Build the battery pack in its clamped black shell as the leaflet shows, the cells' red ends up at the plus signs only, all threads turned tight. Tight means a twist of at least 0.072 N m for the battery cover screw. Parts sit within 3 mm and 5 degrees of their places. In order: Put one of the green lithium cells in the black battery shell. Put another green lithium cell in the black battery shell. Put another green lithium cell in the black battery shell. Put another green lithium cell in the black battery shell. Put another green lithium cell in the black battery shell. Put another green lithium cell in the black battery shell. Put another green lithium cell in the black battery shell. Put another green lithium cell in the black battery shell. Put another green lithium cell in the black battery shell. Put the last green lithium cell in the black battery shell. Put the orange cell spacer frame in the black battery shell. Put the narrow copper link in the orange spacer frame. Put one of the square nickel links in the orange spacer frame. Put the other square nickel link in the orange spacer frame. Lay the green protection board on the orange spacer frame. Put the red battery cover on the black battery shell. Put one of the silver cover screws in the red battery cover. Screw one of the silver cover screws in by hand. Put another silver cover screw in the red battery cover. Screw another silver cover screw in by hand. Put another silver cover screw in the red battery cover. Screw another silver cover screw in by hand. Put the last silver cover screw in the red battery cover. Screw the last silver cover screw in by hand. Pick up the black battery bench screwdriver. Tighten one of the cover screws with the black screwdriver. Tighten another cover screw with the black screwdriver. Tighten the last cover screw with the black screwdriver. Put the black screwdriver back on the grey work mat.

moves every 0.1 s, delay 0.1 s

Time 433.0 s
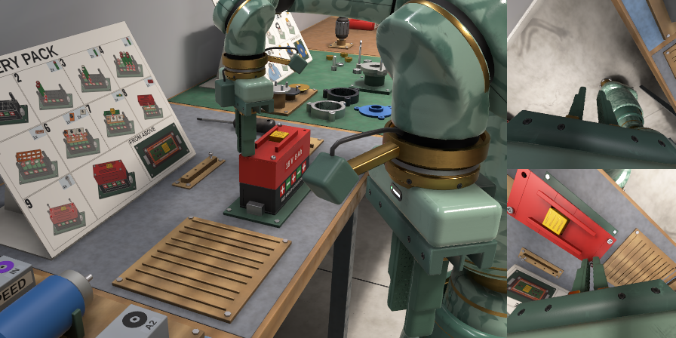C525 R496593462500600500521500402008e508540534 L530578341500600500480500598022e598543328

R500499500500562500500
R500499500500562500500
R500499501500562500500e500516499
R500499501501562500500
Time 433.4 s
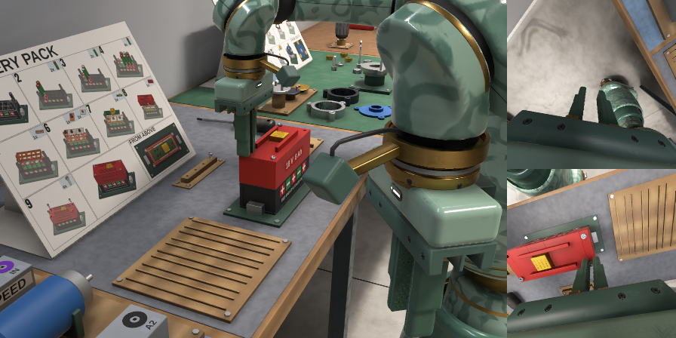C525 R496593462500600500437500423008e508546534 L530578341500600500480500598022e598543328

R500499501501562500500
R500499501500562500500
R500499501500561500500
R500499501500561500500
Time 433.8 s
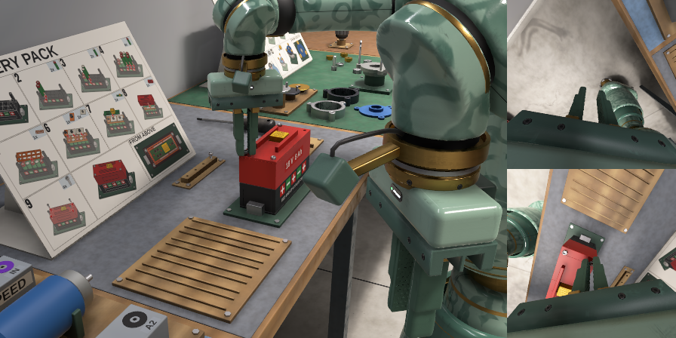C525 R495593462500600500400500502008e508552533 L530578341500600500480500598022e598542328

R500499501501548500510
R500499501500525500507
hold
hold
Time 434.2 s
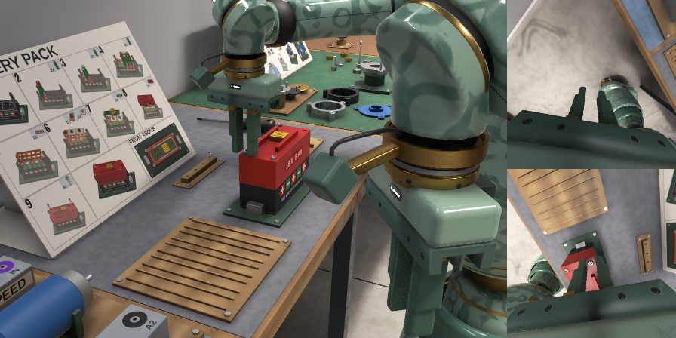C525 R495593463500600500416500554016e508554532 L530578342500600500480500598022e598542328

R501500499500486500500
R501500500500462500500e499493500
R501499500500445500500
R501499500500439500500
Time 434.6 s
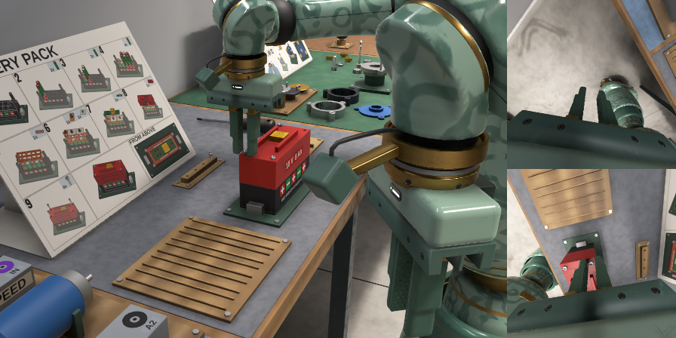C525 R495593462500600500402500522015e508552533 L530578342500600500480500598022e598542328

R500499500500438500500
R500499501500438500500
R500499501500439500500
R501500500499439500500
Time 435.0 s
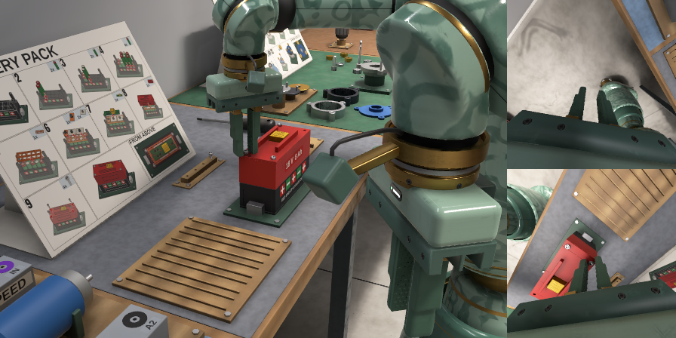C525 R495593462500600500422500437015e508545534 L530578341500600500480500598022e598542328

R501500500499438500500
R500499500500438500500
R500499500500439500500e501489501
R501499500500439500500
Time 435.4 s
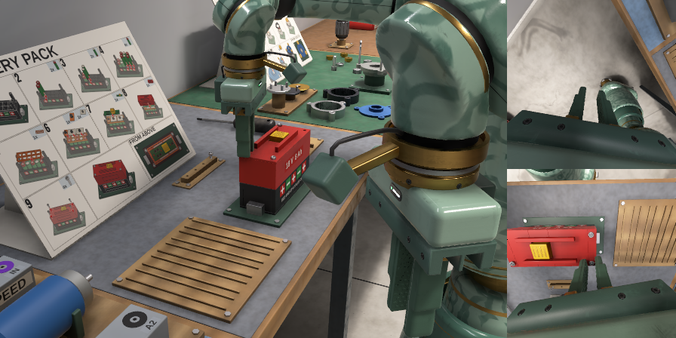C525 R495593462500600500500500400015e508539534 L530578342500600500480500598022e598542328

R501499501500438500500
R500499500499438500500
R500499500499438500500
R500500501500438500500
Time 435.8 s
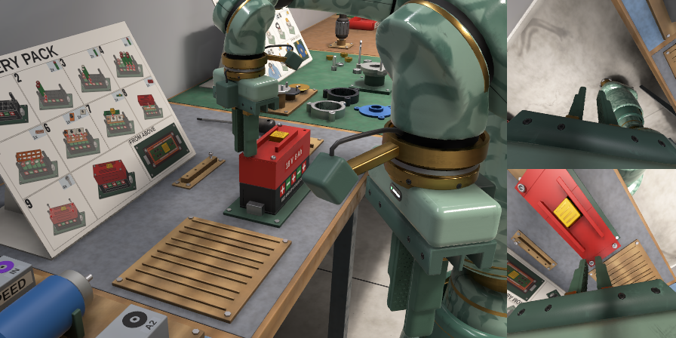C525 R495594462500600500578500438015e509534534 L530578341500600500480500598022e598542328

R501499500500438500500
R501499500500439500500
R500500500500439500500
R500500500499438500500e501495500
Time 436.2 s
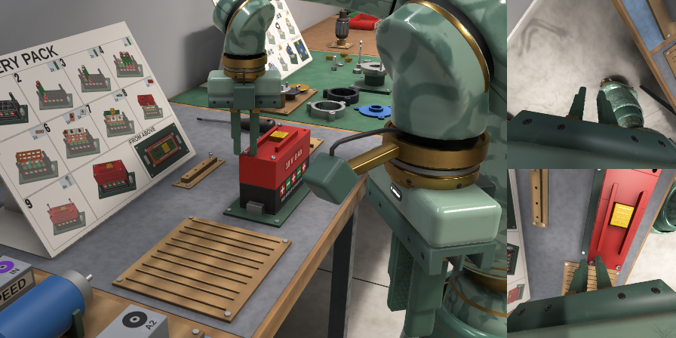C525 R495593462500600500599500511015e509531533 L530578341500600500480500598022e598542328

R501499500499438500500
R501499501500438500500
R500499501500438500500
R500499500500438500500
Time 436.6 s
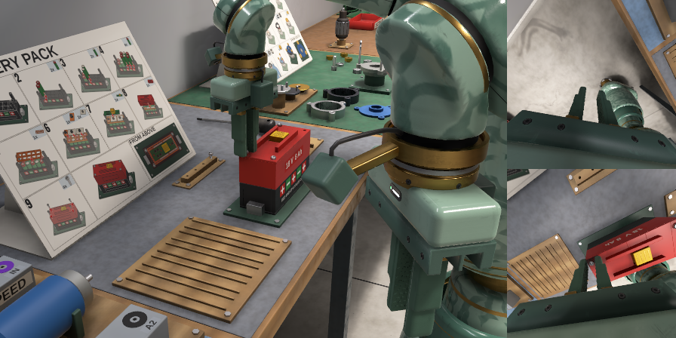C525 R496594463500600500543500590015e510527533 L530578342500600500480500598022e598543328

R501500500500439500500
R501499500500438501500
R501499500500451500500
R500499500500475500500
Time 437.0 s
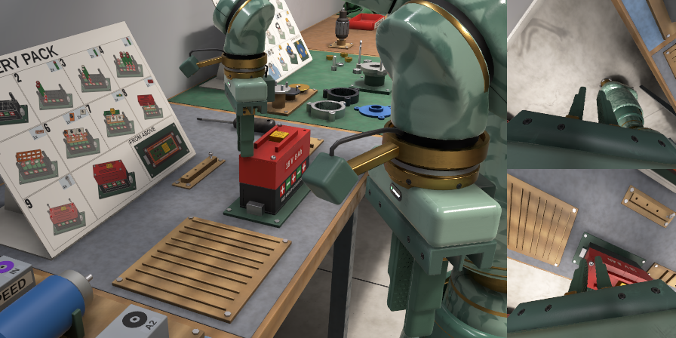C525 R496593463500600500458500591015e511524532 L530578341500600500480500598022e598543328

hold
hold
R501500500500501500485
hold
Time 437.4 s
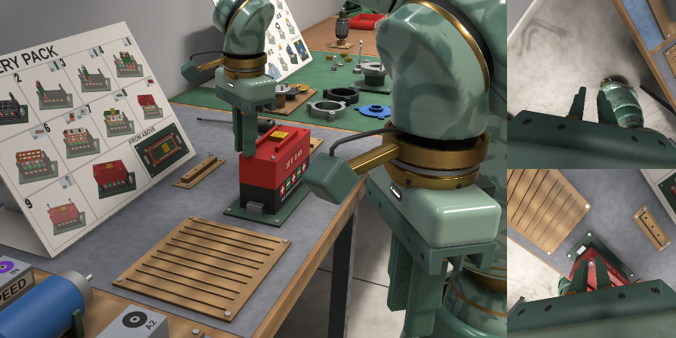C525 R495593463500600500447500585014e511524532 L530578342500600500480500598022e598543328

hold
hold
R500500501500504500500
R500500501500525500500
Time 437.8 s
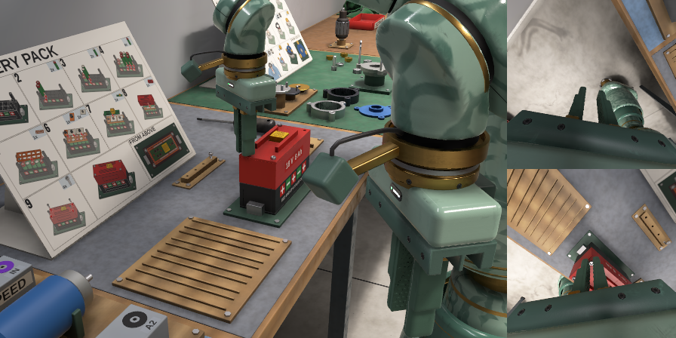C525 R495593462500600500448500585008e511524532 L530578341500600500480500598022e598542328

R500500501500547500500
R500500501500559500500e498508502
R500500500500561500500
R500500500500562500500
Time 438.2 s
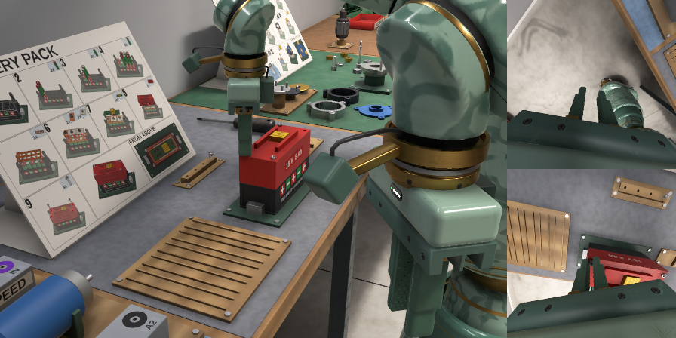C525 R495593462500600500513500599008e510526533 L530578341500600500480500598022e598542328

R500500500500562500500
R500500500500562500500
R500500500500562500500
R500500500500562500500
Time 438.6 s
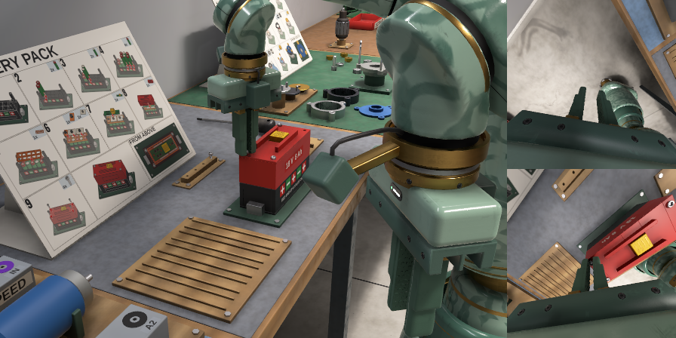C525 R495593463500600500585500552008e510529533 L530578342500600500480500598022e598542328

R500500500500562500500e498511502
R500500500500562500500
R500500500500562500500
R500500500500562500500
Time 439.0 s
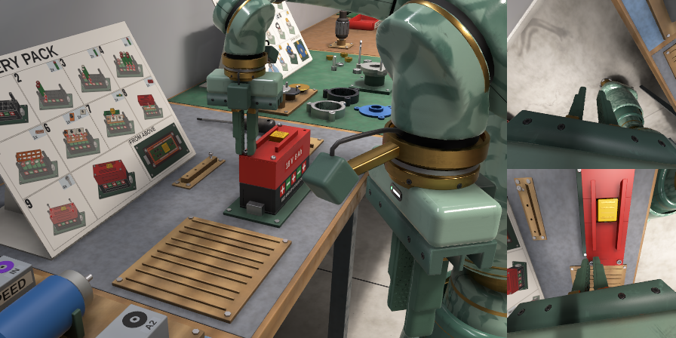C525 R496593463501600500589500455008e509534534 L530578342500600500480500598022e598542328

R500500500500562501500
R500500500500562501500
R499500500500561500500e498515500
R499500500500561500500
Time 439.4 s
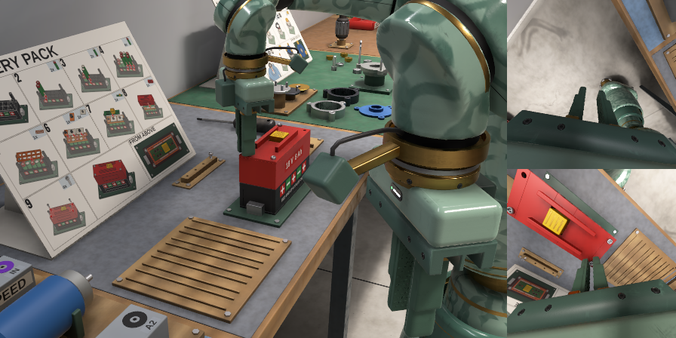C525 R496593462500600500521500402008e508538534 L530578341500600500480500598022e598543328

R499499500500562500500
R499499500500562501500
R499499500500562501500
R499499501500562500500
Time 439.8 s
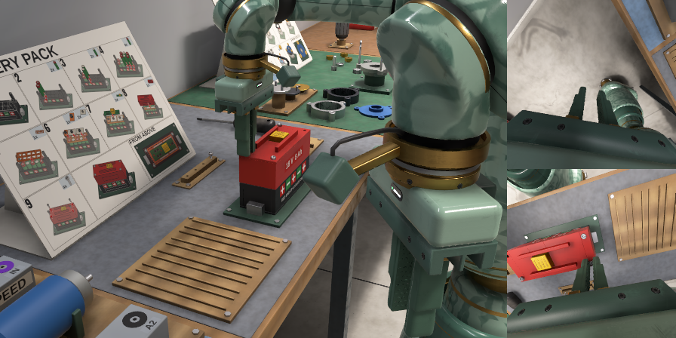C525 R496593462500600500437500423008e508544534 L530578341500600500480500598022e598543328

R500499501500562500500
R500499501500562500500
R500499501501562500500e501517497
R500499501501562500500
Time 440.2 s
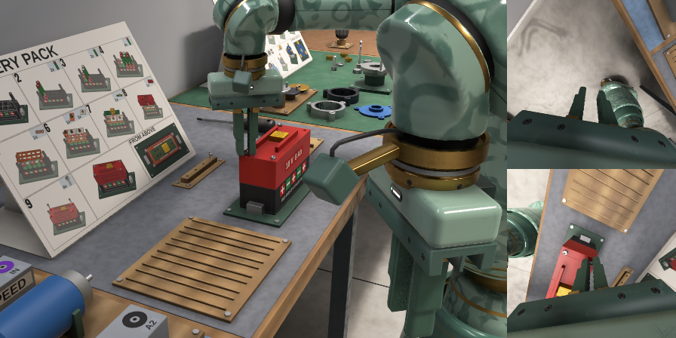C525 R495593462500600500400500501008e508550533 L530578341500600500480500598022e598543328

R500499501500557500510
R500499501500537500507
R501500501500514500500
hold
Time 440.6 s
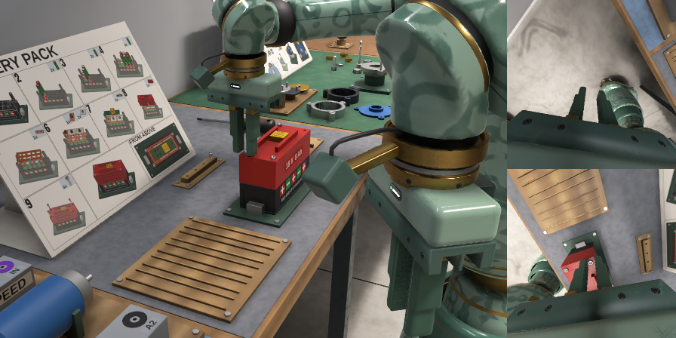C525 R495593463500600500416500554015e508554532 L530578342500600500480500598022e598542328

R501500499500495500500
R500499500500475500500
R500499500500452500500
R501499500500441500500
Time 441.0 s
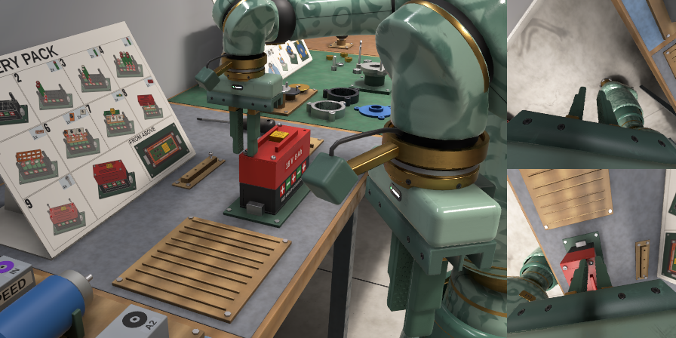C525 R495593462500600500402500522015e508552533 L530578342500600500480500598022e598542328

R501499500499438500500
R500500501499438500500
R500500501500438500500
R500499500500439500500
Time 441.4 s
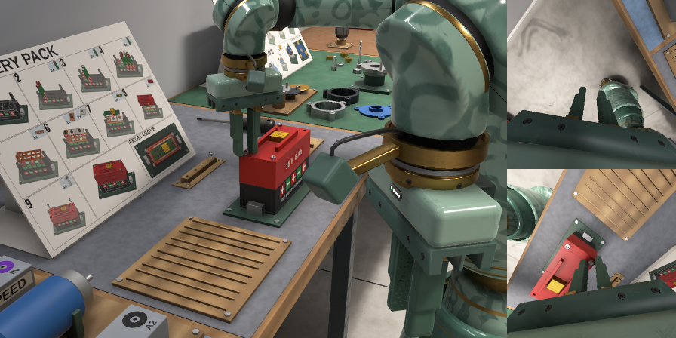C525 R495594463500600500422500437015e508545534 L530578342500600500480500598022e598542328

R501499500500439500500e500489500
R501499500500438500500
R501499500500438500500
R500499500499438500500
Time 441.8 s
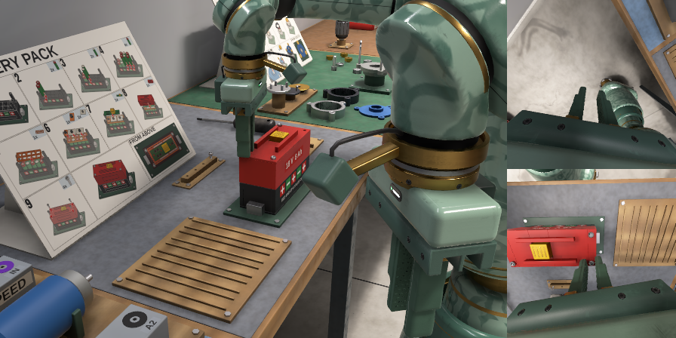C525 R495593462500600500489500401015e508541534 L530578342500600500480500598022e598543328

R500500500499438500500
R500500501500438500500
R501499500500439500500
R501499500500439500500
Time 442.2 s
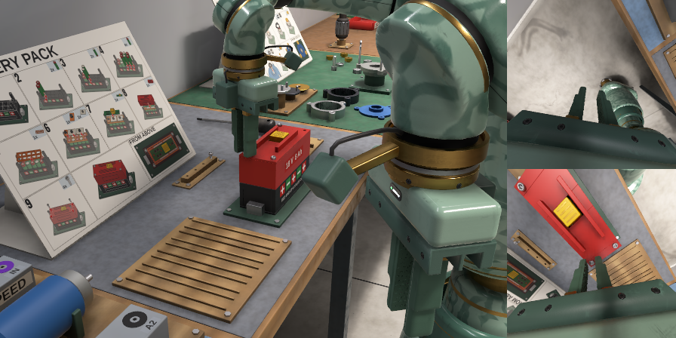C525 R495594463500600500571500429015e508536534 L530578342500600500480500598022e598543328

R500499500500438500500
R500499501499438500500
R500500501499438500500
R501499500500438500500
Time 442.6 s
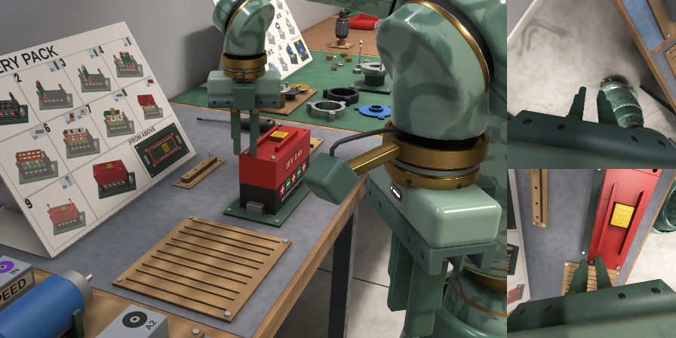C525 R495594463500600500599500511015e509531533 L530578341500600500480500598022e598543328

R501499500500438500500
R500499500500439500500e501496499
R500500500500439500500
R500500500500438500500
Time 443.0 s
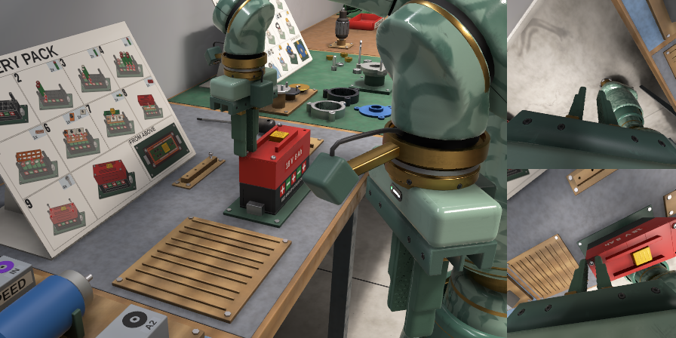C525 R495594463500600500544500590015e510528533 L530578342500600500480500598022e598542328

R501499500500438500500
R501499500500438500500
R501499500500442500500
R501500501500463500500
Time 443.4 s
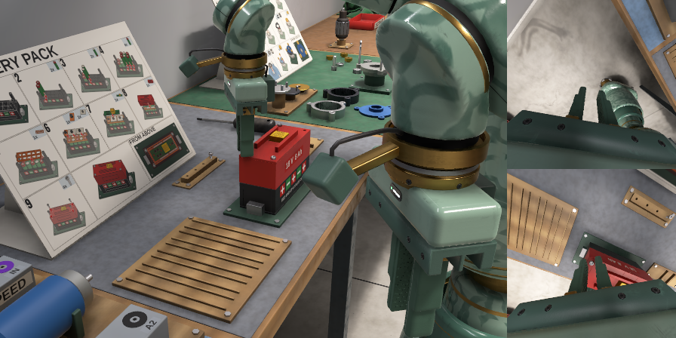C525 R496594462500600500459500591015e511525532 L530578342500600500480500598022e598543328

hold
R500499500500498500500
hold
hold
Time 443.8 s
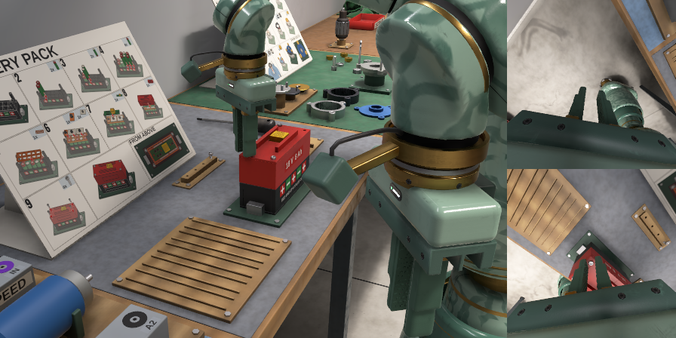C525 R495594463500600500447500585015e511524532 L530578342500600500480500598022e598543328

R500500500500500500485
hold
hold
hold
R500500501500504501500
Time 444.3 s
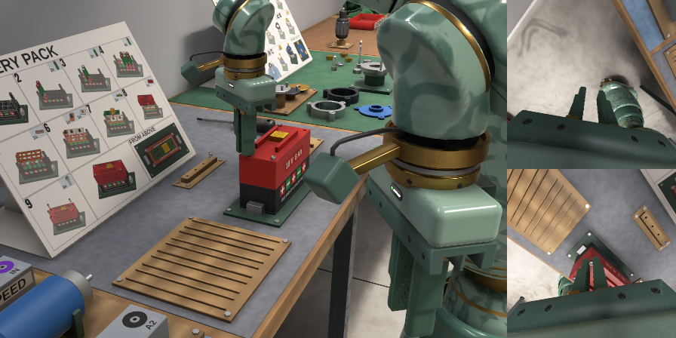C525 R495593462501600500447500585007e511524532 L530578341500600500480500598022e598542328

R500500501500525501500
R500500501500548500500
R500500501500559500500
R500500500500561500500
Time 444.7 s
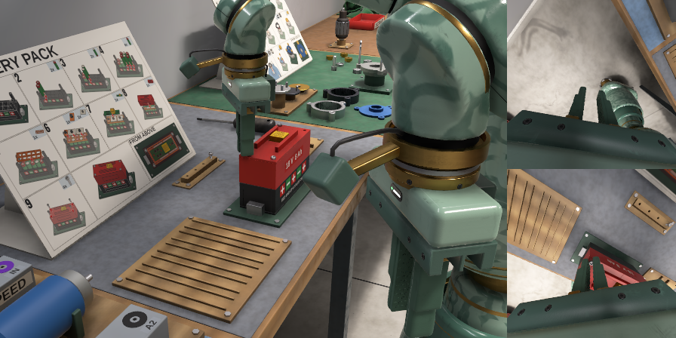C525 R495593462500600500490500600007e510526532 L530578341500600500480500598022e598543328

R500500500500562500500
R500500500499562500500
R500500500499562500500e498510504
R500500500500562500500
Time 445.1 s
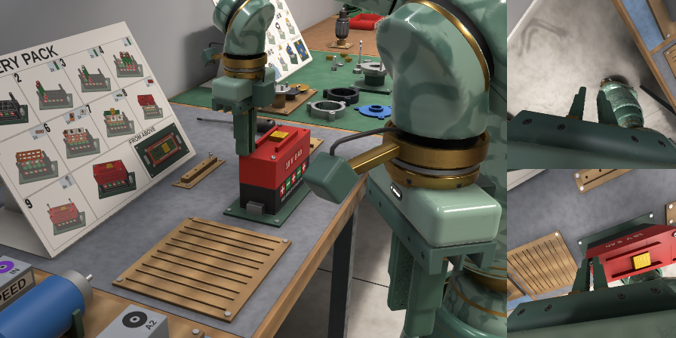C525 R495593463500600500563500577007e510527533 L530578342500600500480500598022e598543328

R500500500500562500500
R500500500500562500500
R500500500500562500500
R500500500500562500500e498512501
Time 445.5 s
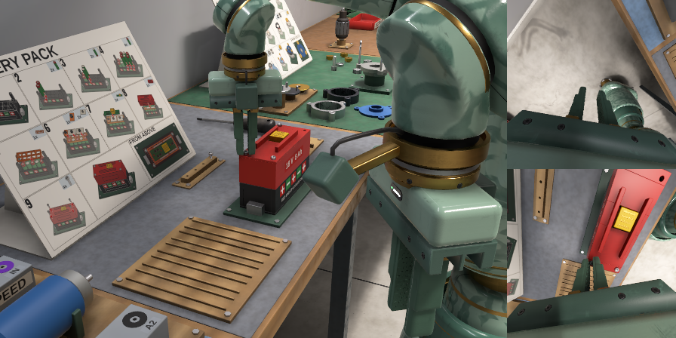C525 R496593463501600500599499487007e509532534 L530578342500600500480500598022e598542328

R500500500500562500500
R500500500500562501500
R499500500500562501500
R499500500500561500500
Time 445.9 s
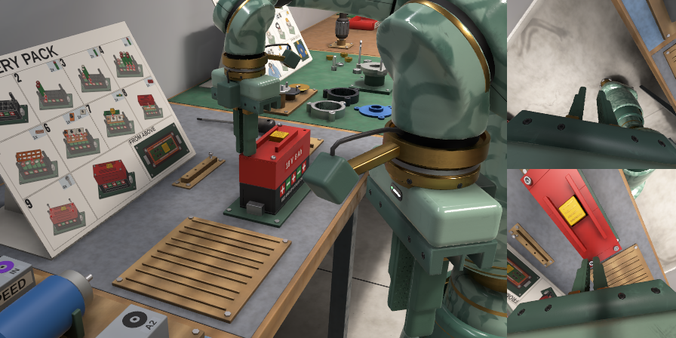C525 R496593462500600500552500414007e508537534 L530578341500600500480500598022e598542328

R499500500500561500500
R499499500500562500500
R499499500500562500500e499516500
R499499500500562500500
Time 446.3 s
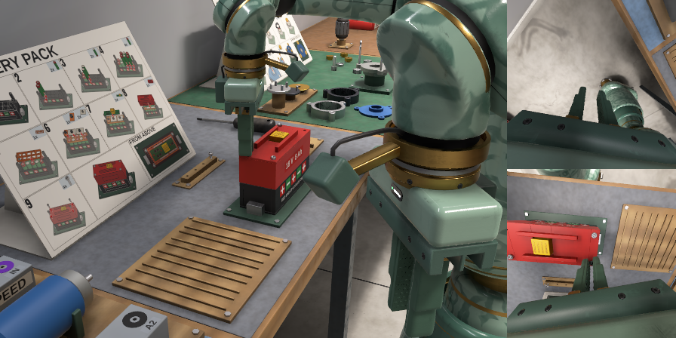C525 R496593462501600500466500406007e508542534 L530578341500600500480500598022e598542328

R499499501500562501500
R500500501501562501500
R500500501501562500500
R500500501500562500500
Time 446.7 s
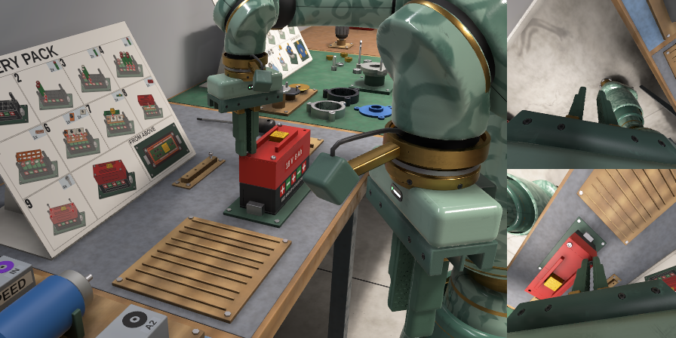C525 R495593462500600500409500458007e508546534 L530578341500600500480500598022e598542328

R500500501500562500500
R500500501500558500500
R500500501500537500500
hold
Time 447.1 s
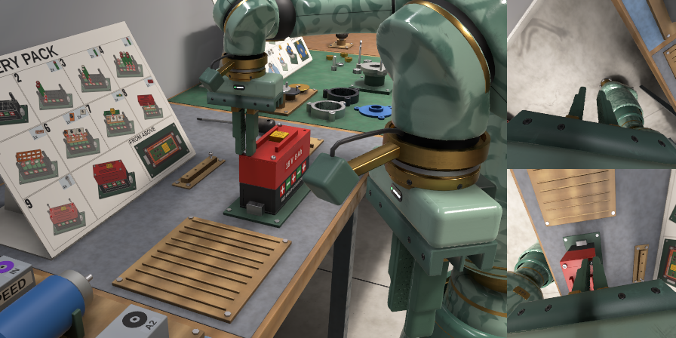C525 R495593462500600500410500543007e508552533 L530578341500600500480500598022e598542328

hold
hold
R500499501500499500513
hold
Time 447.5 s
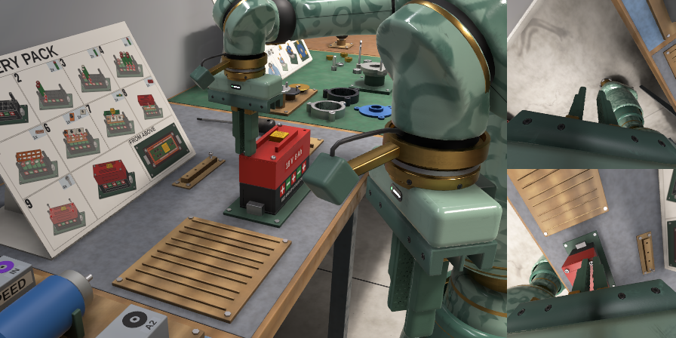C525 R495593462500600500416500554012e508553533 L530578341500600500480500598022e598542328

R501500500
hold
R501495500500499500500
R500486500500497500500
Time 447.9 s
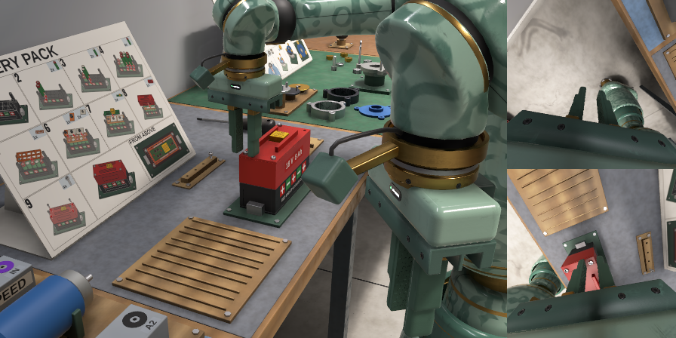C525 R495593462500600500416500554020e508553533 L530578342500600500480500598022e598542328

R500474500500489500500
R501464500500477500500
R500456503500464500500
R497452509500453500500e503461505
